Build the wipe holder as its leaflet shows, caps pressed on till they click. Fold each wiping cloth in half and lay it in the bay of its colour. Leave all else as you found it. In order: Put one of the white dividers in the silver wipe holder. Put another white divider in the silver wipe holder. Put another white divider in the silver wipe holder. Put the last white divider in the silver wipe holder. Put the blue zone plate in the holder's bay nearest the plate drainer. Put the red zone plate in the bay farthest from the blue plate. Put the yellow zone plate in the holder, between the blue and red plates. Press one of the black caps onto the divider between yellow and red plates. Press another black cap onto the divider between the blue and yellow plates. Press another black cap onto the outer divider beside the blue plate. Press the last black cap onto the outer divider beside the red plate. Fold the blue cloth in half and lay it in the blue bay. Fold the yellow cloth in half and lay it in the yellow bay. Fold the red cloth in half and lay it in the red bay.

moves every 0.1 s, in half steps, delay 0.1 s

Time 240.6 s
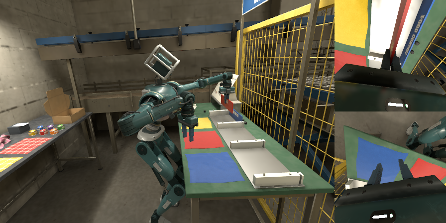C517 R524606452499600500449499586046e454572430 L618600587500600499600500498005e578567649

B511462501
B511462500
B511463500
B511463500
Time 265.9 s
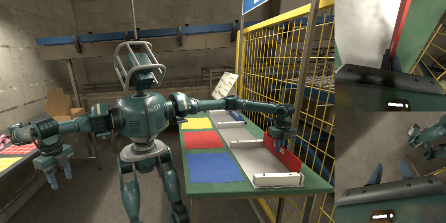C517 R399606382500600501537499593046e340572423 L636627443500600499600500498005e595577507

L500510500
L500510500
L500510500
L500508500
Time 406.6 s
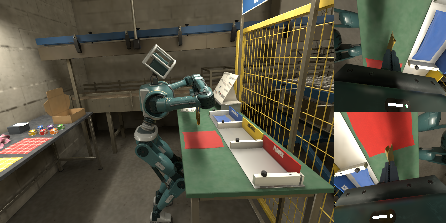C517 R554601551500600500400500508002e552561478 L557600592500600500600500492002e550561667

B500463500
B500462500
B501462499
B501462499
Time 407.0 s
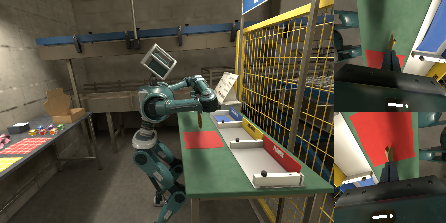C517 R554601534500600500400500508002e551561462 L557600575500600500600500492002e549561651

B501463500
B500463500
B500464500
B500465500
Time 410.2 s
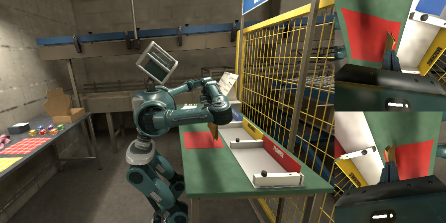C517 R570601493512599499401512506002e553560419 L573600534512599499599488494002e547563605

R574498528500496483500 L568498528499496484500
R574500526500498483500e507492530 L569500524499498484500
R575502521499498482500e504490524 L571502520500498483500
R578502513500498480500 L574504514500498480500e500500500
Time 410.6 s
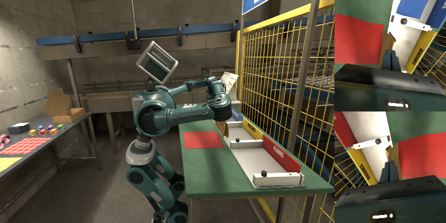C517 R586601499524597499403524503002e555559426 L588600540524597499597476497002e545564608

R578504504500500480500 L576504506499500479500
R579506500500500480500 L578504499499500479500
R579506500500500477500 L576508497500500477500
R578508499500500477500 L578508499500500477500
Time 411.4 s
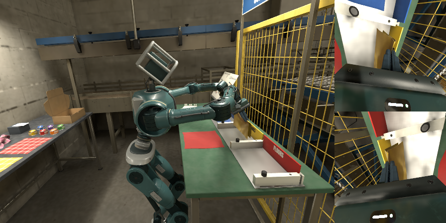C517 R621605500551586498414551503002e557562433 L622604541551586499586449498002e549568602

R538520499500498489500 L537518497500500489500
R520512500 L517510497500500494500
R506502500500500497500 L504502499
L500498500499500499500
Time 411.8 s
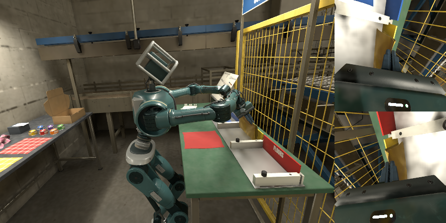C517 R628608500557582498418557502002e558564435 L629608541557582499582443497002e551570600

hold
hold
hold
hold
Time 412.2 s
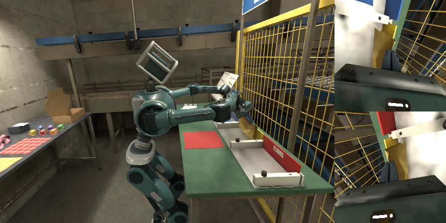C517 R627608500557582498418557502002e558564435 L629607540557582498582443498002e550570601

hold
hold
hold
hold
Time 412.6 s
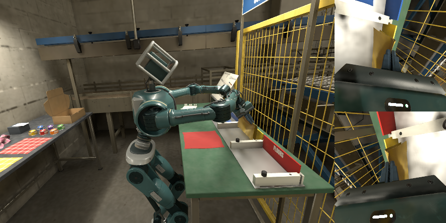C517 R627608500557582498418557502002e558564435 L629607540557582498582443498002e550570601

hold
hold
hold
hold
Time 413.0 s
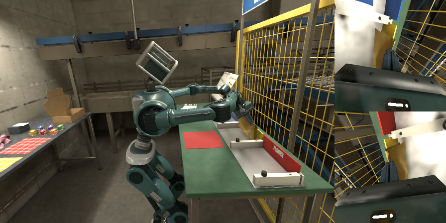C517 R627608500557582498418557502002e558564435 L629607540557582498582443498002e550570601

hold
hold
hold
hold
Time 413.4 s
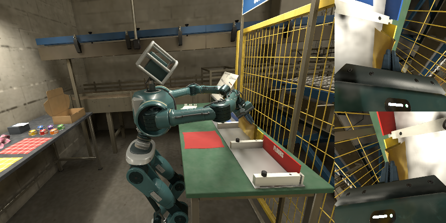C517 R627608500557582498418557502002e558564435 L629607540557582498582443498002e551570601

hold
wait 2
R500502500 L500502500
R500506500 L500506500
R500514503501500499500 L499512501
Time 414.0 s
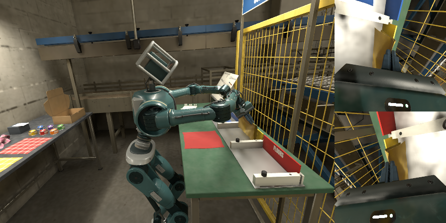C517 R627608500557582498418557502002e558564435 L629608540557582498582443498002e551570601

R500522503 L499520504500500497500
R496526501500500497500 L496524504
R489524503501500496500 L490524501500500497500
R484520501500500494500 L484522501500500494500
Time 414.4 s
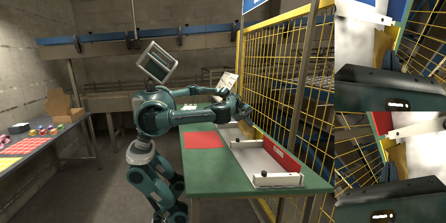C517 R627613500559581499419559502002e558567434 L628612541558581498581442498002e550572602

R480518500 L480518503500500494500
R477518503500500497500 L479518501500500494500
R477516500500502494500 L477518500
R477516500 L476516501500500497500
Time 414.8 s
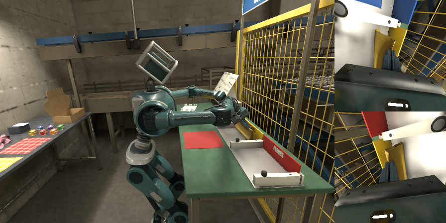C517 R622617501561579499421561503002e558569432 L623617541562579498579438498002e548575605

R476516501500500497500 L475516500500500497500
R476516501500500497500 L477518500500500497500
R477518500499500496500 L477518500500500497500
R477520500499500496500 L477516500500500494500
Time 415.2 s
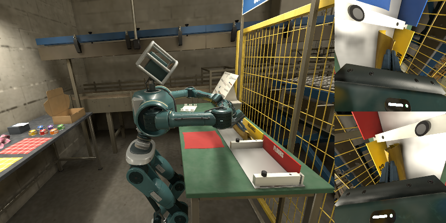C517 R617621501564577498423564503002e557570430 L618620541564577498577436498002e545577608

R479518501500500497500e499504493 L479518501
R480518500500500497500e499502493 L479520501500500497500
R480518500500500497500e500506494 L480520500500500497500
R479518501500500497500e500508497 L480520500500500497500
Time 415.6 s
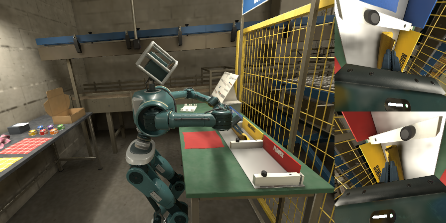C517 R612625501566575498425566503002e557572429 L613624542566575498575434498002e543579610

R479520501500500497500 L479518501500500497500e492504508
R479520501499500496500 L477520500500500497500e493502507
R479520501 L479520499500500497500
R480522500500500497500 L480522500500500497500
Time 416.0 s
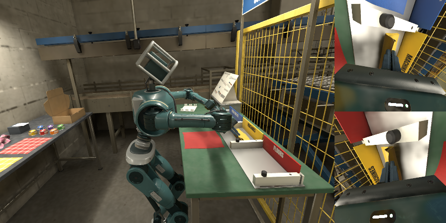C517 R607629501568574498426568503002e557573428 L609629542568574498574432498002e542580612

R480520500 L482520501500500497500
R480522500500500497500 L482520501500500497500
R482522501499500496500 L480522500500500497500
R482520501499500496500 L480522500500500497500
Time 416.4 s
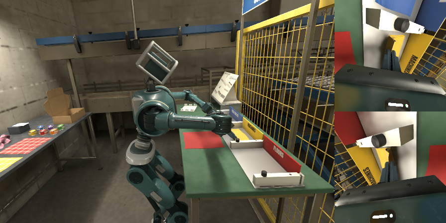C517 R603634501569572498428569503002e557576428 L604633542569572498572431498002e540583613

R484516501 L484516501500500497500
R489512500501500499500 L490512501500500497500
L494506500
R499502499
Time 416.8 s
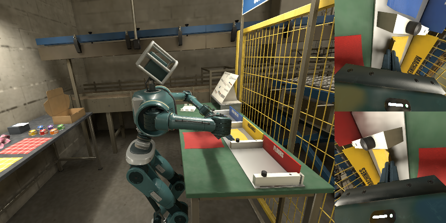C517 R600637501570571498429570503002e557579429 L601637542571571498571429498002e539585614

hold
hold
R500500500500500500514 L500500500500500500514
hold
hold
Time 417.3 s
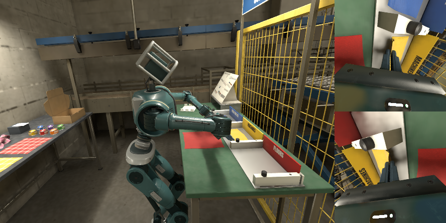C517 R600637501570571498429570503007e557579428 L601637542571571498571429498009e539586614

hold
hold
hold
R493492501 L492492500
R483482500 L483482500
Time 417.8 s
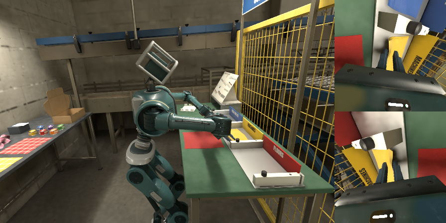C517 R600637501570571498429570503016e557579428 L601636542571571498571429498016e539586614

R472472500 L475472500
R465470501500500500505 L466468500500500500505
R462476501500500508500 L459476501500500508500
R459484501500500517505 L456486501501500518506
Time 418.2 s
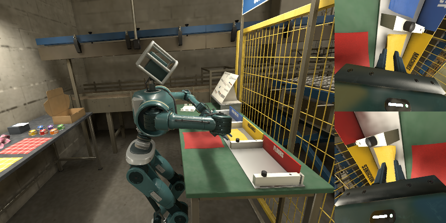C517 R593631502570572499428570503021e557577428 L594630542570571498571430498021e537584616

R455492500500500523500 L456494501501500524500
R452500500499500527504 L453498501501500527504
R452502503500500528500 L452500503500500528500
R452500503500500528504e500498497 L452500503500500528505
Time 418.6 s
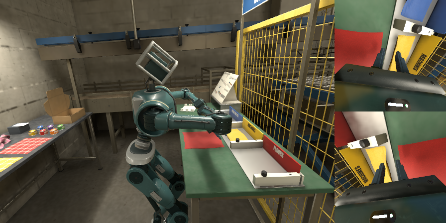C517 R583630502556583498417556503030e557576427 L584629543556583499583444497030e536581617

R452500500500500528500e500494497 L451500501500500528500
R452500500501500527505 L452500500500500528504e503486497
R453500501501500527500 L453500501500500528500
R452500500500500528504 L452498503501500530505
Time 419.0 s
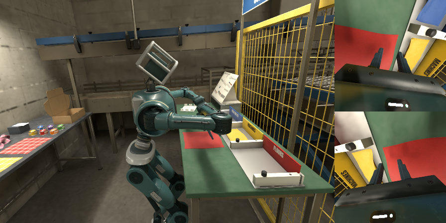C517 R572630502537593499407537503039e557575426 L573629543536593499593464497039e536578617

R451498501500500528500 L452498503501500530500
R451498501500500528505 L452498503501500527504
R451498501500500528500 L451498501501500527500
R453498501501500527500 L453498501500498528500
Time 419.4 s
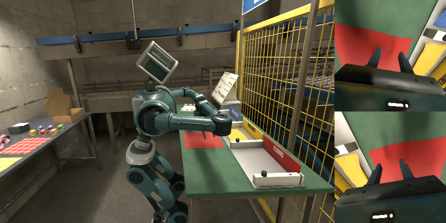C517 R561630502516599499401516503048e557577426 L562629544516599500599484497048e536577618

R462498501500500523500 L462498501500498523500
R475498500500500517500 L473498501501500516500
R486500500 L486498500500502508500
R497500500500500503503 L496500499500500503503
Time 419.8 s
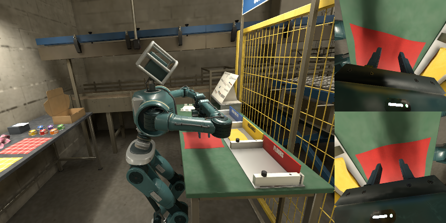C517 R554629502501600500400501503048e556579426 L555628544501600500600499497048e536577617

hold
hold
hold
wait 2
R499508499 L500508500
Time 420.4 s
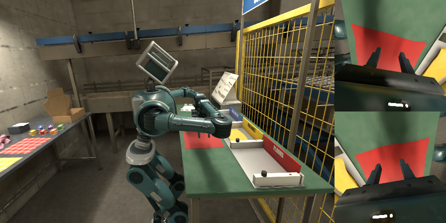C517 R553629502500600500400500503051e556579426 L554628544500600500600500497051e536577617

R499518499 L500518500
R499530499 L501528501500502500500
R500536500500502500500 L501536501
R497538500 L500540500
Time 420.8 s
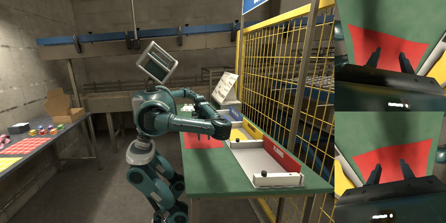C517 R553634502500600500400500503051e556582426 L555633544500600500600500496051e536578617

R497536500 L500536500
R500530500 L500530500
R500522500 L500522500
R500512500 L500510500
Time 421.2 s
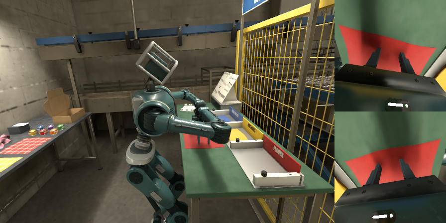C517 R553641502500600500400500504051e555586426 L555641544500600500600500496051e536582617

hold
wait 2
R500500500 L500502500
R500504500 L500504500
R500506500 L500506500
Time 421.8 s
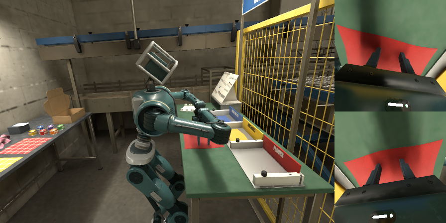C517 R553642502500600500400500504051e555587426 L555641544500600500600500496051e536583617

R500506500 L500506500
R500506500 L500504500
R500506500501500499497 L500504500
L500506500500500500497
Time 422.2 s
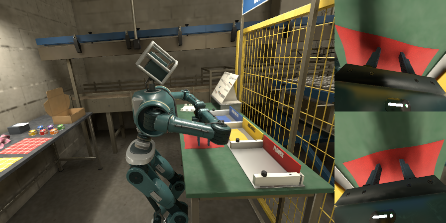C517 R553643502500600500400500504051e555587426 L555642544500600500600500496051e536583617

L500506500500500500496
hold
L500506500499500501503
hold
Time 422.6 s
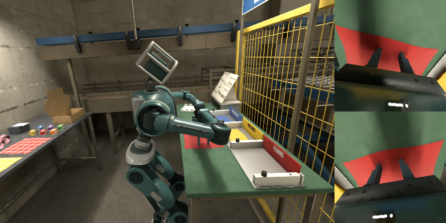C517 R553643502501600500400501503048e555587426 L555643544501600500600499496047e536583617

hold
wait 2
R501506499500500500497 L500506500501500501496
hold
hold
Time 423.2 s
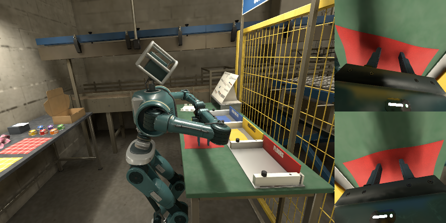C517 R553643502501600500400501503047e555587426 L555643544501600500600499496047e536583617

L499504501
R501506499500500500495 L499504501499500501495
hold
L499506501
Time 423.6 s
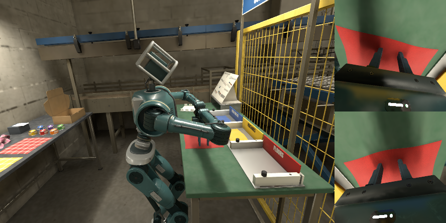C517 R553643502500600501400500503042e555587426 L555643544501600500600499496042e535583617

R500504500
R500506500500500500495 L499506501501500501495
hold
hold
hold
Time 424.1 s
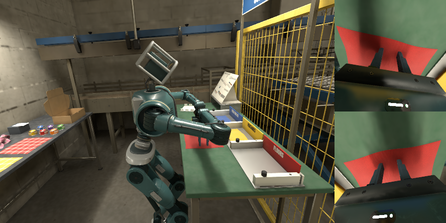C517 R553643502501600501400501503037e555587426 L555643544501600500600499496038e535583617

R501506499500500500496 L499504501499500501496
hold
L499506501501500501500
hold
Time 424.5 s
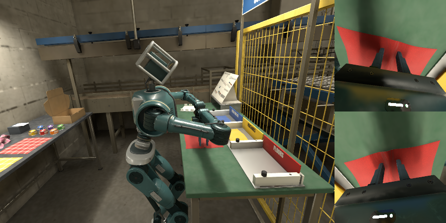C517 R553643502500600501400500503034e555587425 L555643544501600499600499496034e535583617

R503504500499500501495 L499506501501500501495
hold
R500506500
R500500500 L500500500500500500500
hold
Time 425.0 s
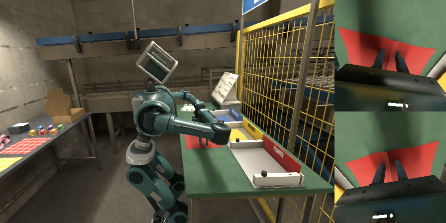C517 R553643502500600500400500503029e555587426 L555643544501600500600499496030e535583617

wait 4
R500502500 L500502500
R500504500 L500504500
R500506500 L500506500
R500508500
hold
R500506500
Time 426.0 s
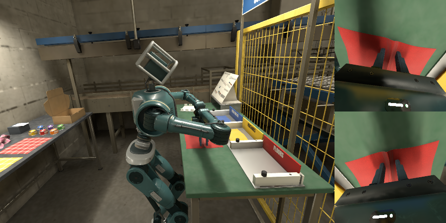C517 R553643502500600500400500503029e555587426 L555643544501600500600499496029e535583617

hold
hold
R500506500500500500496 L500506500500500500496
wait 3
R500506500499500501496 L501506501500500500495
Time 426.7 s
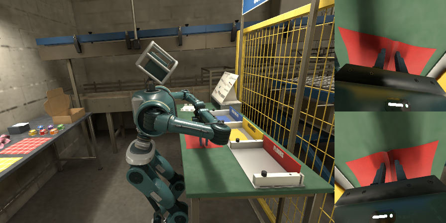C517 R553643502501600500400501503026e555587426 L555643544501600500600499496026e535584617

hold
R500506500500500500495 L501504501500500500496
hold
R500506500501500501495 L501506501500500500495
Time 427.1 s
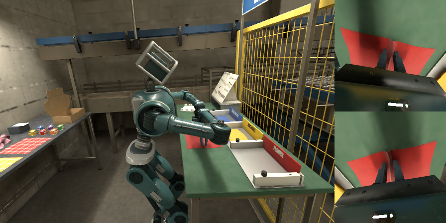C517 R553643502500600500400500504018e555587426 L555643544501600500600499496018e535583617

hold
R501506499499500501493 L501506501500500500493
R500506500499500501493 L501506501500500500493
hold
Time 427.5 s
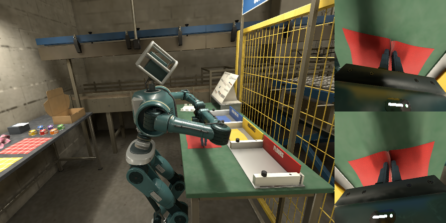C517 R553643502500600500400500504005e555587426 L555643544501600500600499496006e535583617

R500506500500500500495 L500506500501500501495
hold
hold
hold
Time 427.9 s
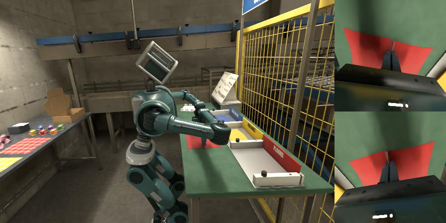C517 R553643502500600500400500504002e555587426 L555643544501600500600499496002e536584617

hold
R500502500 L500500500
R500498500 L500496500
R500492500 L500492500
R500486500 L500488500
R500484500 L500484500
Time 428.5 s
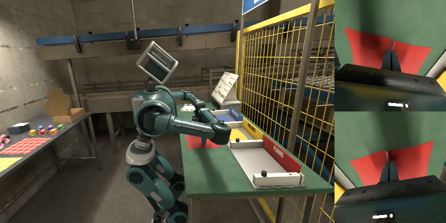C517 R553642502500600500400500504002e555587426 L555641544500600500600500496002e536583617

R500482500 L500482500
R500478500 L500478500
R499474501 L500472500
R499470501 L500468500
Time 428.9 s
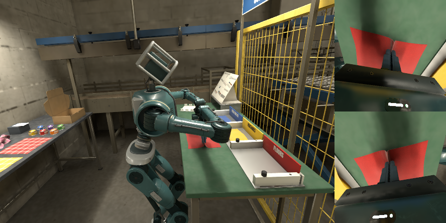C517 R553637502500600500400500504002e556585426 L555637544500600500600500496002e536581617

R500466500 L500466500
R500462500 L500464500
R500458500 L500460500
R500456500 L500456500
